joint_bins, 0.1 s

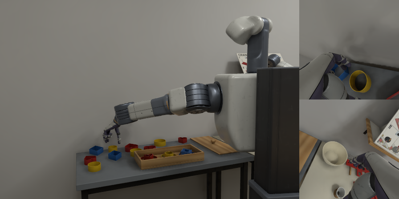R joints 76 54 -44 109 -115 99 -139, 557 -285 1141, 0 0 -100, 100 0 0, 96, tips 15 -12 123, 21 106 124, 4 106 125, -13 107 122, -28 104 102. L joints 65 57 -69 57 45 -66 67, 637 609 869, -1 -1 -100, -50 -86 2, 77, tips 15 0 125, 24 -93 125, 6 -93 125, -10 -40 66, -21 -39 60. Torso joints 687. Base. Camera -766 445 1281, 99 -5 -11, -6 -100 -3

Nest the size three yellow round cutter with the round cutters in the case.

128 128 128 128 128 128 128 255 128 128 128 128 128 128 128 128 128 128 128 128 128 128 128 128 127 128 126 128 129 127 205 128 128 128 128 128 128 128 128 128 128 128 128 128 128 128 128 128 128 128
